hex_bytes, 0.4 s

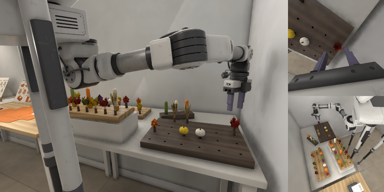R 394 213 611, -1 100 1, 93 1 38, 54. Base. Camera 382, -1 23 97, 100 5 0

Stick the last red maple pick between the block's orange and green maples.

7C881E8EC800800800834800800800
